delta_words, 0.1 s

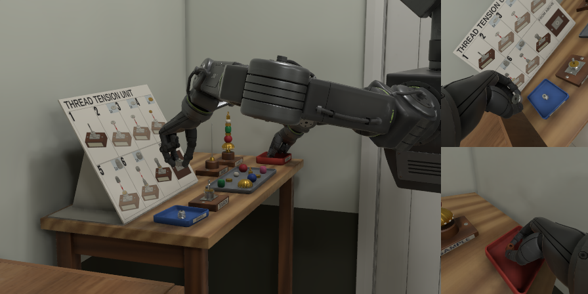R 154 393 1989, -49 87 -2, -4 0 100, 5, tips 13 27 104, 13 51 105, 6 38 53, -9 36 47, -18 35 43. L -85 270 1317, 0 100 0, 83 0 -56, 13, tips 12 -28 104, 20 -54 105, 4 -53 104, -8 -36 47, -18 -35 43. Base. Camera 409, 0 18 98, 100 0 0

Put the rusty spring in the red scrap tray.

R down 1 open 4t500497500i500503500m500499501r500500500l500500500 L right 0 close 13t502486495i498509497m501506498r500501500l500500500 B500500500
